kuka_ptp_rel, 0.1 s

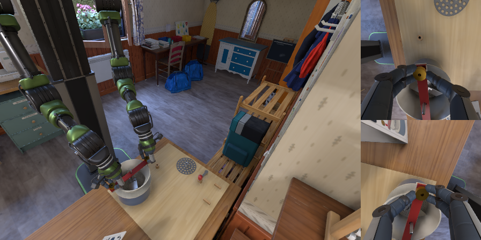R joints -6 22 70 14 -60 155, 639 -149 977, -9 -5 -99, -88 -46 11, 16, tips 0 -17 144, 12 17 146, -12 16 146. L joints -20 23 68 -9 -59 -163, 619 42 977, -12 1 -99, 99 -9 -12, 16, tips 0 17 144, 12 -17 146, -12 -16 146. Torso joints 831. Base. Camera 1083 -253 1654, -53 58 -62, 70 71 7

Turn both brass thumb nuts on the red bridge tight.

R: PTP_REL {A1 0.42, A2 -0.96, A3 1.46, A4 2.04, A5 0.31, A6 -2.75}
R: GRIP(18.7)
R: SET_thumb({thumb_x 0.0, thumb_y -2.1, thumb_z 0.1})
R: SET_index({index_x 0.0, index_y 2.1, index_z 0.2})
R: SET_middle({middle_x 0.0, middle_y 2.0, middle_z 0.1})
L: PTP_REL {A1 -0.40, A2 -1.37, A3 2.00, A4 -2.12, A5 0.91, A6 2.90}
L: GRIP(17.6)
L: SET_thumb({thumb_x 0.0, thumb_y 1.9, thumb_z 0.2})
L: SET_index({index_x 0.0, index_y -2.4, index_z 0.3})
L: SET_middle({middle_x 0.0, middle_y -2.3, middle_z 0.2})
